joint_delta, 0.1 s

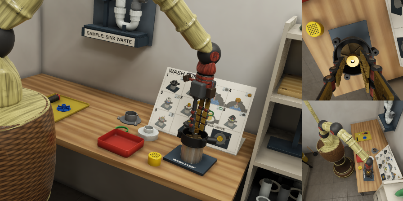R joints 49 38 28 67 0 47 64, 488 -518 154, -1 0 -100, 92 -38 -1, 35. Torso joints 309. Base. Camera -635 -738 666, 88 32 -36, 38 -92 11

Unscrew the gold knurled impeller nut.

R501497502504503494791500
